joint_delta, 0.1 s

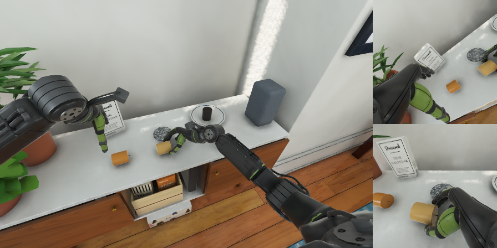R joints 28 28 -26 82 63 -47 25, 582 -125 25, 0 71 -70, 100 1 0, 53, tips 15 13 125, 23 82 126, 6 80 125, -10 41 66, -22 39 59. L joints 78 28 -65 107 49 -99 66, 525 80 230, 0 0 -100, -100 0 0, 96, tips 15 12 123, 21 -106 124, 4 -106 125, -13 -107 122, -28 -104 102. Torso joints 134. Camera 111 -29 593, 69 -26 -68, -35 -94 0

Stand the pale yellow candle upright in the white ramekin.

R500500500500500500500477t500510500i500489500m500492500r500500500l500500499
